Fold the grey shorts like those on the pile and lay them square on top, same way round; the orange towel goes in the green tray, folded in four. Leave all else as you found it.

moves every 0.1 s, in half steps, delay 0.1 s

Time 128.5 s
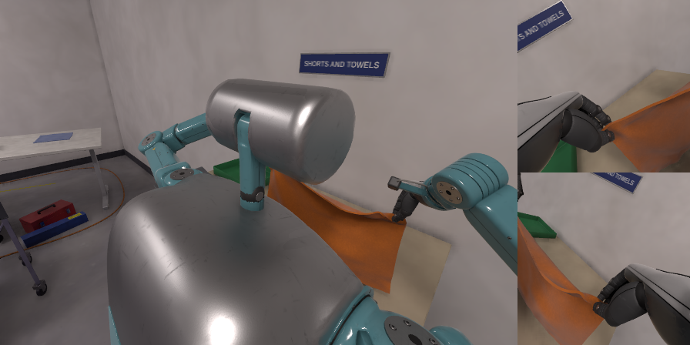C524 R586579368488597522549486586000t518543622i519559625m503556624e612578286 L514576443523597492424512436000t516458623i525446625m505449624e418563439

R509538511493500505500 L511536509495500506500
R512536513495500503500 L512534513495500506500
R516532516495500503500 L517530517496500505500
R520528520495500503500 L520528520496500505500
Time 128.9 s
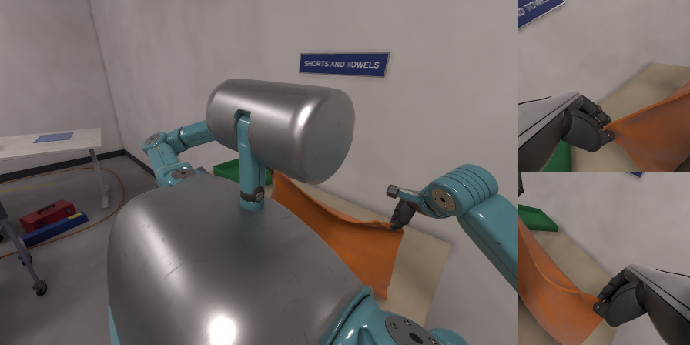C524 R588587370485597517549493587000t518543622i519559625m503556624e611582286 L516584445518598488424506435000t516458623i525446625m505449624e420564440

R525526523495500503500 L525526523496500505500
R528524526496500502500 L528524526497500503500e524498515
R528522526496500502500 L528524526497500503500
R528522526496500502500 L526522525497500503500
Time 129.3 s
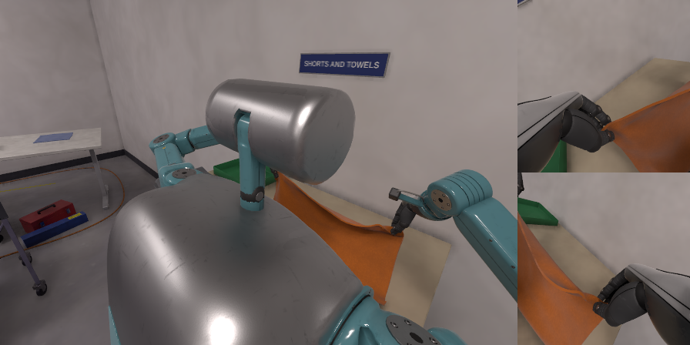C524 R593593375483598513549497587000t518542622i519559625m503556624e611584288 L521590450515598485424502435000t516458623i525446625m505449624e425564443

R526524525 L525524523
R525524523 L525524523
R525524523 L525524523
R525524523 L525524523
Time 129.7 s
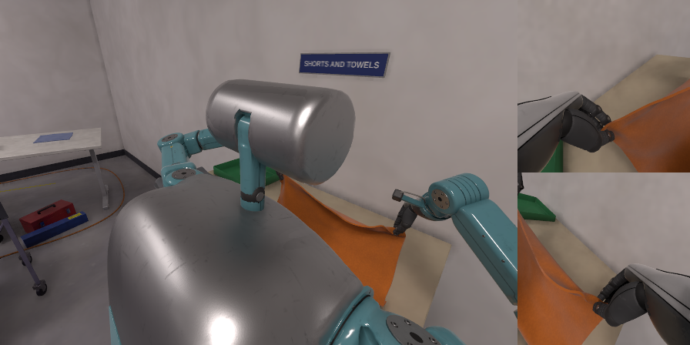C524 R598598380482598511549500587000t518542622i519559625m503556624e610586291 L526595456513598484424500435000t516458623i525446625m505449624e430565445

R525524523 L523524522
R523524522e499502507 L523524522
R523524522 L524522521
R524522521 L523522519
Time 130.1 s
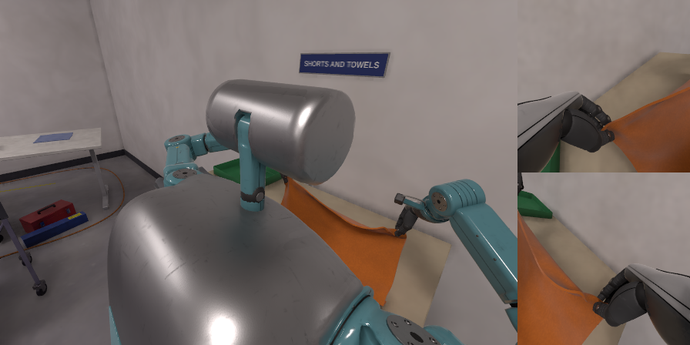C524 R603603385482598510549500587000t518542622i519559625m503556624e609588293 L532600461513598484424500435000t516458623i525446625m505449624e435567447

R522522521 L522522521
R522524521 L522522521
R522524521 L520524520
R520522520 L520524520
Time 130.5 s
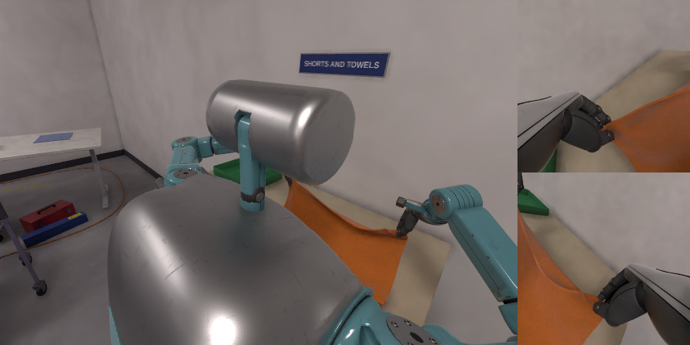C524 R608608390482598511549500587000t518542622i519559625m503556624e608589296 L537605465513598484424500435000t516458623i525446625m505449624e439568448

R519520518 L519522518
R520522517 L519520518
R520522517 L517520517
R518520515 L517520517
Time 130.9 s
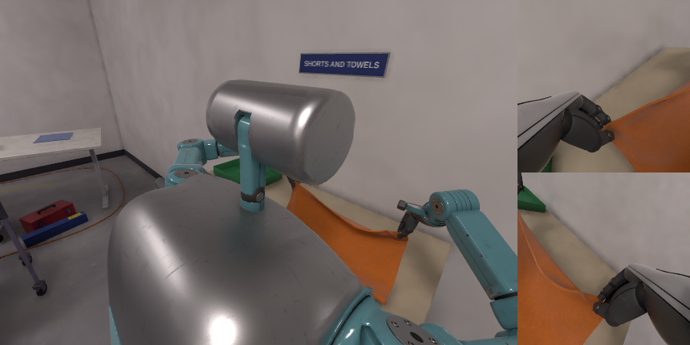C524 R613613394482598511549499587000t518542622i519559625m503556624e607591299 L541610469513598484424500435000t516458623i525446625m505449624e444570449

R516518516 L518518515
R516518516 L517518514
R516520516 L514518514e514500502
R512518513 L512516513
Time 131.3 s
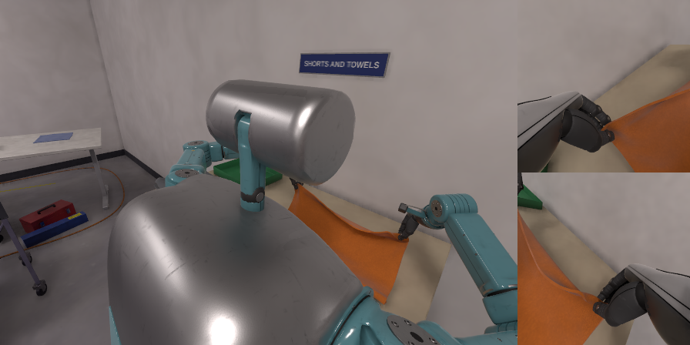C524 R617617397482598511549500587000t518542622i519559625m503556624e606592302 L544614473513598484424500435000t516458623i525446625m505449624e448572450

R508510506 L509510508
hold
L500500500
hold
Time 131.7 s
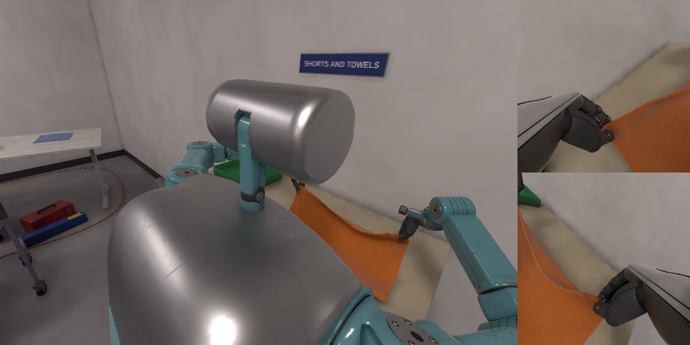C524 R618620399482598511549499587000t518542622i519559625m503556624e606592303 L546617474513598484424500435000t516458623i525446625m505449624e450572450

hold
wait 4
R508500506 L505500507
R514500512 L511500512
R517500514 L516502516
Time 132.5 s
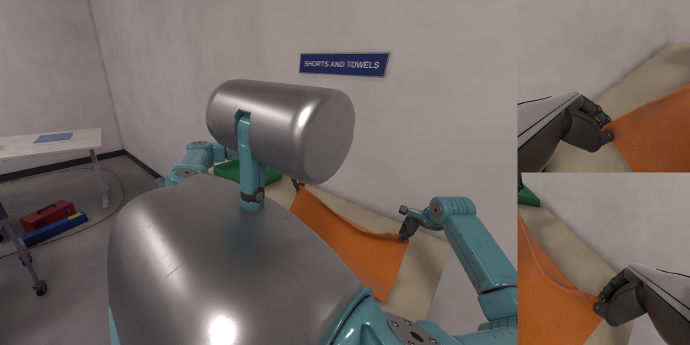C524 R619620400482598511549499587000t518542622i519559625m503556624e606592304 L547616475513598484424500435000t516458623i525446625m505449624e450572450

R517502514 L517502517
R520502514 L519500518
R521502515 L517500520
R521502518 L517502520
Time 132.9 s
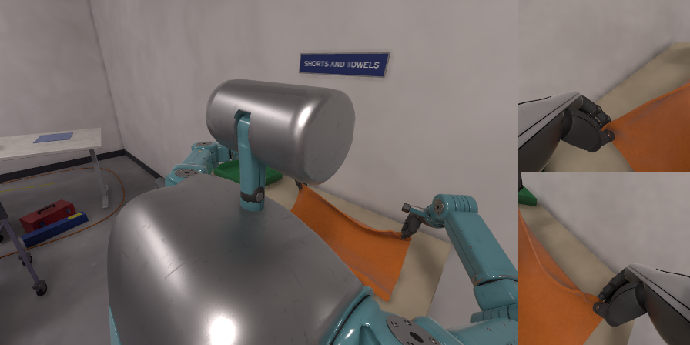C524 R623620403482598511549499587000t518542622i519559625m503556624e605591307 L550617479513598484424500435000t516458623i525446625m505449624e455572451

R521502518498502499500 L517502520
R520502517 L519502518
R520500514 L519500518501498498500
R518500513500500500500 L516500516
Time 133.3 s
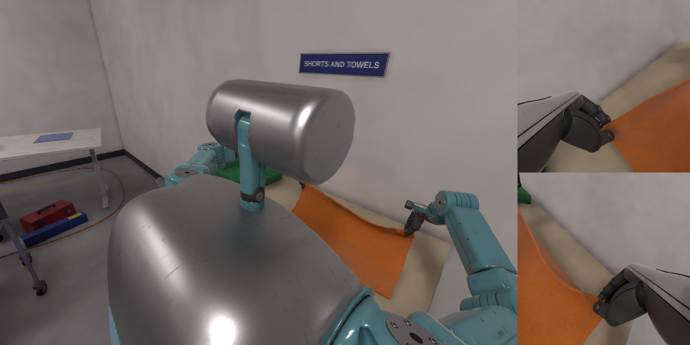C524 R627620406482598510549500587000t518542622i519559625m503556624e604589313 L554617483513598484424500435000t516458623i525446625m505449624e460573451

R515502510 L511502515
R508500506 L508502509
R503500503
L500498500500500500500
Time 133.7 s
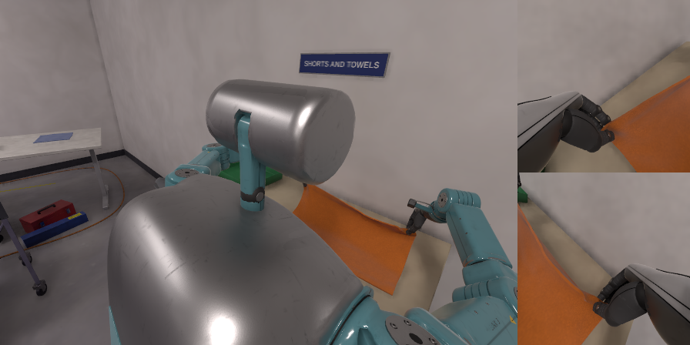C524 R630621409482598510549500587000t518542622i519559625m503556624e603587316 L557618486514598484424500435000t516458623i525446625m505449624e464573450

hold
hold
hold
hold
